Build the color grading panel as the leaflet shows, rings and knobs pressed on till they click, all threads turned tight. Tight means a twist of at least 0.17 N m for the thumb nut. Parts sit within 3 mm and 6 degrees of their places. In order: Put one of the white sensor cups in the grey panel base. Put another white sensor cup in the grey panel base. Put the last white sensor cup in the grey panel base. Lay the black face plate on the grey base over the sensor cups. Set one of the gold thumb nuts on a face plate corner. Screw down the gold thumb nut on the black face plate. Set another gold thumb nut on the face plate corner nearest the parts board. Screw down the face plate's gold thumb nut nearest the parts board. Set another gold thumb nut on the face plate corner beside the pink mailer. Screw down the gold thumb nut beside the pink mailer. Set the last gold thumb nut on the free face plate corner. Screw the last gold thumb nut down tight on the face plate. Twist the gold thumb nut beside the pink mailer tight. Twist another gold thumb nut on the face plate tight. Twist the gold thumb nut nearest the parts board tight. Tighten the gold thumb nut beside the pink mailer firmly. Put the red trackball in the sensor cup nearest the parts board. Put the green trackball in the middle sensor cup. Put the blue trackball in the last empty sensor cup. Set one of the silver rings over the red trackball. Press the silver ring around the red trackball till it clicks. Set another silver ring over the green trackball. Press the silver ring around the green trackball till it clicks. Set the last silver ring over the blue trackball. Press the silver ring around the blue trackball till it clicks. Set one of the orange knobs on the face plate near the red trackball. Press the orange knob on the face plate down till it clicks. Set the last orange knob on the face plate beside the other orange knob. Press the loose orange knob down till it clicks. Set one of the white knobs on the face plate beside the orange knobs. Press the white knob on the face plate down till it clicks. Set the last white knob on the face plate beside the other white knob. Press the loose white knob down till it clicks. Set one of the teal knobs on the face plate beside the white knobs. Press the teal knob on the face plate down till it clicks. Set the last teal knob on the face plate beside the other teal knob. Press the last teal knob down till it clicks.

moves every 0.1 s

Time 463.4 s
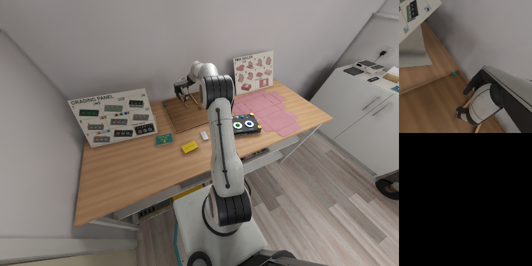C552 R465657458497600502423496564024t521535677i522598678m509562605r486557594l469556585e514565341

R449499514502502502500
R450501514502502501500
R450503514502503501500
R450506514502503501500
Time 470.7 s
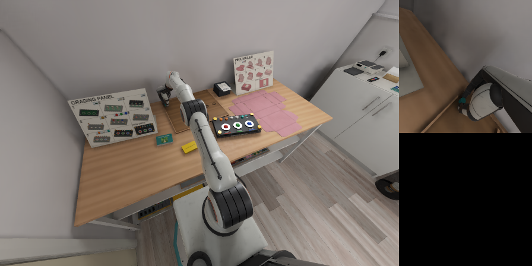C552 R431676468500600500428500570005t521547677i522583678m509562605r486557594l470556585e495597352

Rt501506498i501494498m500500495r500500496l500500496
Ri501495499r500500496l501500496
Rm500500495r500500496l501501496
Rm500500496r500500496l501501496
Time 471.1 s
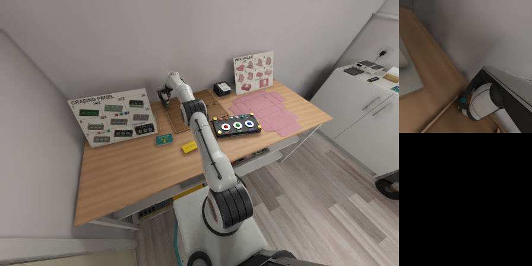C552 R431676468500600500428500570004t522548676i523583678m509563599r486557589l470557580e495597352

Rt500505499m500500496r500501496
Rm500500496r500501496l500501497
R501493499m500500496r500501496l500501497
R503485498m500500496l500501497
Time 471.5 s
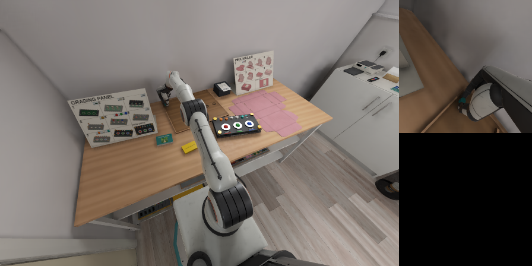C552 R431675467500600500428500570004t522548676i523583678m509563594r486558584l470558576e495597352

R509472497501500500500m500500496r499502498
R517464495
R529463492
R540471489r500501499
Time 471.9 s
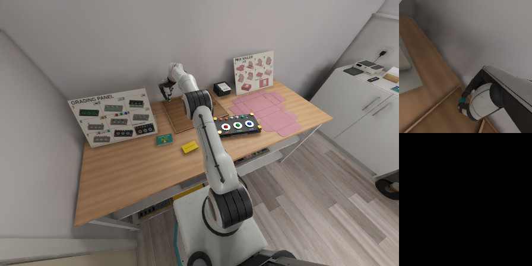C552 R440661465500600501428499570004t522548676i523583678m509563591r486559582l469559574e499583349

R547480487
R551488486
R553495486
R553499486
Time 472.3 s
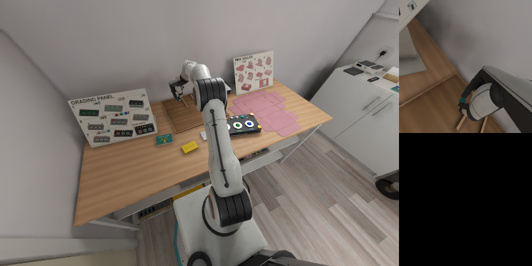C552 R462656460500600502428499570004t522548676i523583678m509563591r486560582l469559574e509568342

R552500486
R553499486499499500500
R553499486
R552500486
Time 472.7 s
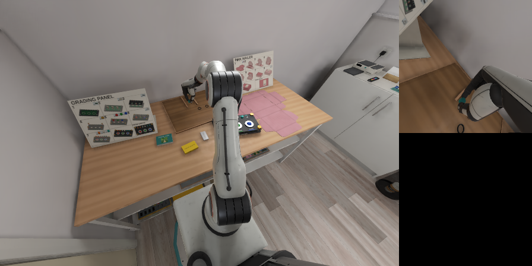C552 R485656454499600502428498569004t522548676i523583678m509563591r486560582l469559574e519559337

R552500486
R553500486
R553500486
R552500486
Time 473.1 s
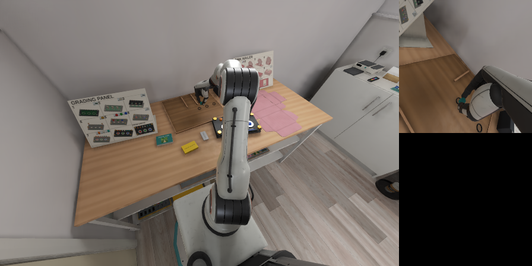C552 R507657448499600502428498569004t522548676i523583678m509563591r486560582l469559574e528555333

R552500486
R551499486
R552499486
R553500486
